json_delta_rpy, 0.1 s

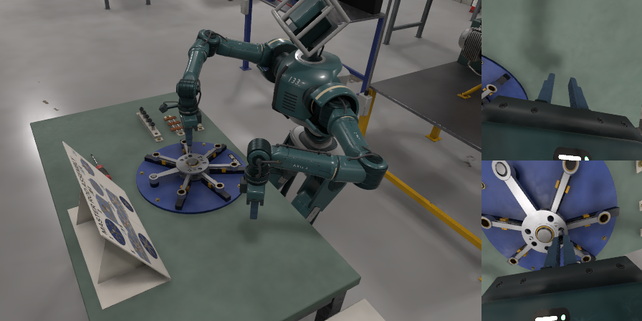R 493 6 127, 1 -1 -100, -9 -100 1, 8. L 406 429 140, 0 0 -100, 42 91 0, 28. Base. Camera 765 1191 955, -30 -74 -60, -94 34 4

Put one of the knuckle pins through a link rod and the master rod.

{"right": {"position": {"x": 0.0, "y": 0.2, "z": -0.7}, "grip": 0.00}}
